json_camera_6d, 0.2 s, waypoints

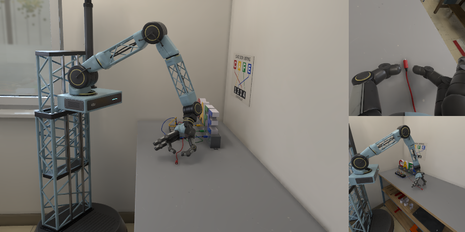R 20 196 1666, -29 83 -47, -95 -23 19, 26, tips 0 -25 158, 30 124 157, 0 24 160, -30 124 157. Base. Camera 630, 4 -97 -24
{"arm": {"position": [0.020, 0.196, 1.666], "rotation": [-0.056, -0.503, -0.863, -0.954, -0.227, 0.194], "gripper": 0.026, "thumb": [0.000, -0.025, 0.158], "index": [0.030, 0.124, 0.157], "middle": [0.000, 0.024, 0.160], "ring": [-0.030, 0.124, 0.157]}, "base": [0.000, 0.000, 0.000]}

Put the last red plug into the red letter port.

{"arm": {"position": [0.015, 0.211, 1.668], "rotation": [-0.056, -0.503, -0.863, -0.955, -0.226, 0.193], "gripper": 0.025, "thumb": [0.000, -0.026, 0.158], "index": [0.030, 0.124, 0.156], "middle": [0.000, 0.023, 0.160], "ring": [-0.030, 0.125, 0.157]}, "base": [0.000, 0.000, -0.001]}
